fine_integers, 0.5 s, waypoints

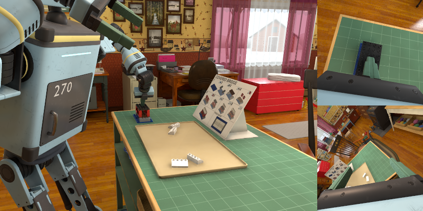R 457 -257 510, 74 40 -54, 20 -90 -39, 110. L 122 635 96, -28 45 -85, 85 53 0, 0. Base. Camera 692 -797 501, -30 92 -26, 95 31 0
45683,-25700,51009,-24237,-120,-11688,11000,12222,63535,9622,-12779,-23015,-3688,0,0,0,0

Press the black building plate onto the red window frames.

45729,-25447,51076,-24254,-132,-11695,11000,12215,63542,8803,-12868,-23129,-3560,34,6,0,-1
